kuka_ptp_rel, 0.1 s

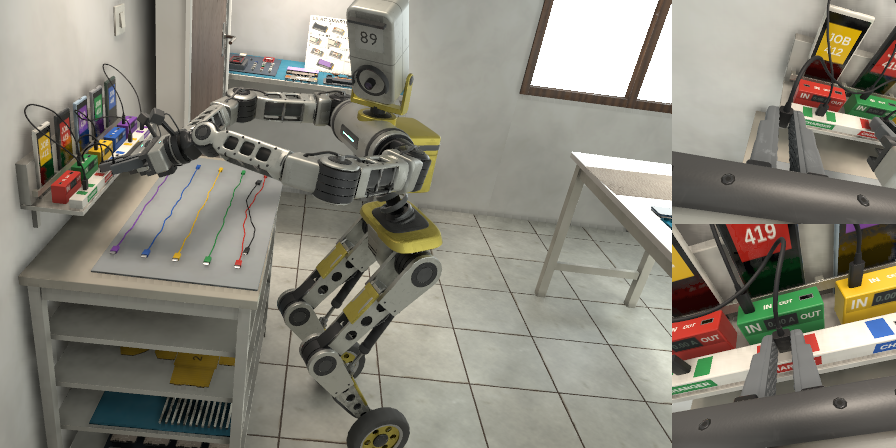R joints 91 8 -99 63 -152 75 91, 707 -96 190, 85 -35 -39, -38 -93 -1, 15. L joints 100 35 -95 82 -123 37 47, 687 113 273, 85 -33 -41, -36 -93 0, 11. Torso joints 297. Base. Camera 739 1366 792, -37 -81 -45, -93 36 13

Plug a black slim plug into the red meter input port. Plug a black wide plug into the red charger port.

R: PTP_REL {A1 0.59, A2 0.12, A3 0.33, A4 0.11, A5 0.43, A6 0.23, A7 -0.59}
R: GRIP(0.1)
L: PTP_REL {A1 0.04, A2 0.08, A3 0.02, A4 0.15, A5 -0.06, A6 0.06, A7 0.08}
L: GRIP(5.5)
